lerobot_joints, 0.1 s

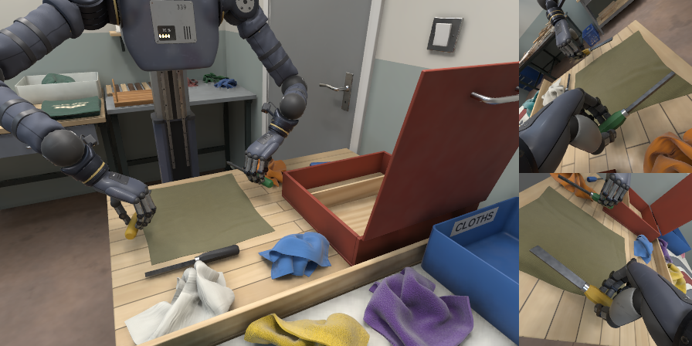R joints 47 52 -74 88 96 -46 -57, 485 -205 859, 0 0 -100, 23 97 0, 18, tips 16 29 124, 21 62 126, 4 61 125, -13 60 122, -28 58 109. L joints 12 35 -30 105 64 -72 -50, 416 141 868, 0 0 -100, -18 98 0, 17, tips 17 -31 123, 20 -64 125, 4 -62 125, -13 -61 121, -28 -60 109. Torso joints 809. Base. Camera 1165 -195 1304, -81 37 -46, 41 91 1
{"right_j1.pos": 47.0, "right_j2.pos": 51.6, "right_j3.pos": -74.1, "right_j4.pos": 88.4, "right_j5.pos": 96.1, "right_j6.pos": -45.7, "right_j7.pos": -57.2, "right_grip.pos": 18, "right_thumb_x.pos": 16.1, "right_thumb_y.pos": 29.2, "right_thumb_z.pos": 123.9, "right_index_x.pos": 21.1, "right_index_y.pos": 62.2, "right_index_z.pos": 125.8, "right_middle_x.pos": 3.9, "right_middle_y.pos": 61.4, "right_middle_z.pos": 124.8, "right_ring_x.pos": -13.0, "right_ring_y.pos": 60.0, "right_ring_z.pos": 121.7, "right_little_x.pos": -27.7, "right_little_y.pos": 58.3, "right_little_z.pos": 109.1, "left_j1.pos": 12.4, "left_j2.pos": 34.8, "left_j3.pos": -29.9, "left_j4.pos": 104.8, "left_j5.pos": 63.9, "left_j6.pos": -71.5, "left_j7.pos": -49.5, "left_grip.pos": 18, "left_thumb_x.pos": 16.7, "left_thumb_y.pos": -31.1, "left_thumb_z.pos": 123.4, "left_index_x.pos": 20.3, "left_index_y.pos": -63.6, "left_index_z.pos": 125.0, "left_middle_x.pos": 4.5, "left_middle_y.pos": -62.2, "left_middle_z.pos": 124.9, "left_ring_x.pos": -12.6, "left_ring_y.pos": -60.6, "left_ring_z.pos": 121.2, "left_little_x.pos": -27.7, "left_little_y.pos": -59.9, "left_little_z.pos": 109.0, "t1.pos": 809.1, "forward.pos": 0.0, "left.pos": 0.0, "turn_left.pos": 0.0}

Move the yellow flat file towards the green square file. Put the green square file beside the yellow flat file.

{"right_j1.pos": 46.0, "right_j2.pos": 53.9, "right_j3.pos": -75.9, "right_j4.pos": 95.5, "right_j5.pos": 86.2, "right_j6.pos": -39.3, "right_j7.pos": -40.3, "right_grip.pos": 3, "right_thumb_x.pos": 15.1, "right_thumb_y.pos": 51.7, "right_thumb_z.pos": 116.4, "right_index_x.pos": 20.1, "right_index_y.pos": 47.5, "right_index_z.pos": 120.8, "right_middle_x.pos": 4.1, "right_middle_y.pos": 57.0, "right_middle_z.pos": 122.9, "right_ring_x.pos": -12.3, "right_ring_y.pos": 57.4, "right_ring_z.pos": 120.6, "right_little_x.pos": -27.6, "right_little_y.pos": 58.2, "right_little_z.pos": 109.1, "left_j1.pos": 9.0, "left_j2.pos": 35.0, "left_j3.pos": -28.1, "left_j4.pos": 109.0, "left_j5.pos": 58.7, "left_j6.pos": -69.0, "left_j7.pos": -40.4, "left_grip.pos": 2, "left_thumb_x.pos": 16.7, "left_thumb_y.pos": -61.1, "left_thumb_z.pos": 110.4, "left_index_x.pos": 20.5, "left_index_y.pos": -44.6, "left_index_z.pos": 118.0, "left_middle_x.pos": 4.8, "left_middle_y.pos": -52.1, "left_middle_z.pos": 120.8, "left_ring_x.pos": -12.1, "left_ring_y.pos": -56.9, "left_ring_z.pos": 120.1, "left_little_x.pos": -27.5, "left_little_y.pos": -60.6, "left_little_z.pos": 109.1, "t1.pos": 809.2, "forward.pos": 0.1, "left.pos": 0.0, "turn_left.pos": 0.0}
